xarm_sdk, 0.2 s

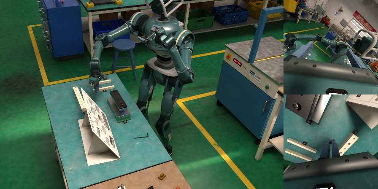R 560 -123 131, 0 0 -100, 93 37 0, 9. L 375 162 608, -20 -97 -11, -90 14 41, 110. Base. Camera 1634 1284 1367, -60 -54 -59, -69 72 4
right.set_servo_cartesian([559.8, -122.9, 130.6, 179.8, -0.1, 111.5])
right.set_gripper_position(68)
left.set_servo_cartesian([374.7, 162.4, 607.7, 104.6, -64.7, -25.0])
left.set_gripper_position(850)
base.move(0.0, 0.0, 0.0)

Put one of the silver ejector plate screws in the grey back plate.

right.set_servo_cartesian([551.3, -75.6, 139.6, 179.8, -0.1, 121.5])
right.set_gripper_position(1)
left.set_servo_cartesian([374.8, 162.4, 607.7, 104.6, -64.7, -25.0])
base.move(0.1, 0.1, 0.0)
